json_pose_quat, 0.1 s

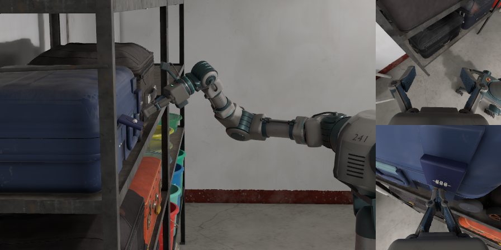R 633 -260 1442, 86 15 -49, 18 -98 1, 0. L 492 294 990, 47 -64 -61, -83 -55 -7, 96. Camera 871 1578 1779, -19 -96 -20, -98 20 0
{"right": {"position": [0.633, -0.260, 1.442], "rotation": [0.040, -0.859, -0.079, -0.504], "gripper": 0.000}, "left": {"position": [0.492, 0.294, 0.990], "rotation": [0.181, 0.781, -0.440, 0.405], "gripper": 0.096}}

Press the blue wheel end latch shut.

{"right": {"position": [0.622, -0.250, 1.440], "rotation": [0.041, -0.862, -0.077, -0.499], "gripper": 0.001}, "left": {"position": [0.494, 0.294, 0.989], "rotation": [0.181, 0.781, -0.440, 0.404]}}
